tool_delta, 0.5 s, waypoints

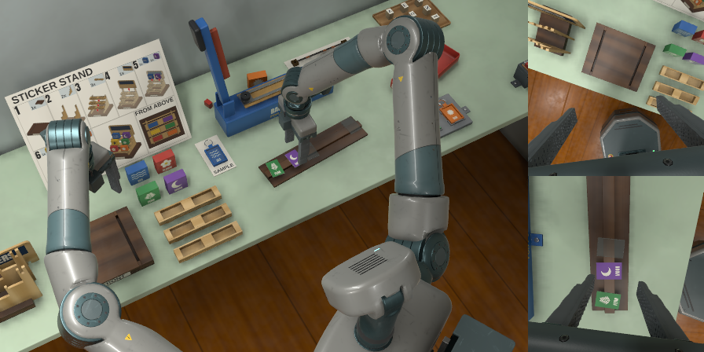R 70 1608 1155, 1 100 0, 42 0 -91, 68. L -380 1376 829, 0 100 0, 55 0 83, 128. Base. Camera 1692, -1 83 55, 100 1 0

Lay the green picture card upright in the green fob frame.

R440495530500499501500 L500500500500500500500 B500500500
